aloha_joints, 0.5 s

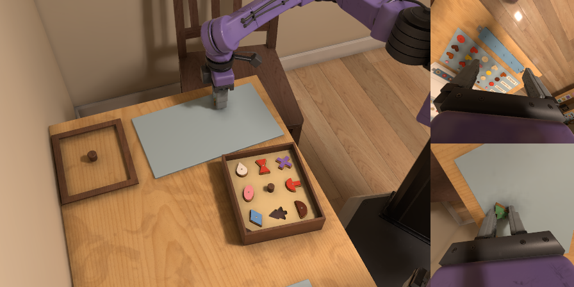R joints 100 122 77 108 -63 -105 60, 262 -612 825, 0 0 -100, 64 76 0, 29. L joints 132 -9 36 53 9 -99 64, 581 4 1028, 0 0 -100, 0 100 0, 94. Torso joints 668. Base. Camera 921 -141 1694, -49 -36 -80, -59 80 0
[2.300, -0.155, 0.628, 0.927, 0.160, -1.722, 1.123, 1.00, 1.737, 2.132, 1.343, 1.889, -1.104, -1.834, 1.049, 0.31, 0.668, 0.000, 0.000, 0.000]

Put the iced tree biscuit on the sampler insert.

[2.300, -0.154, 0.628, 0.928, 0.160, -1.722, 1.123, 1.00, 1.703, 2.133, 1.458, 1.903, -1.007, -1.941, 1.105, 0.26, 0.668, 0.000, 0.000, 0.000]
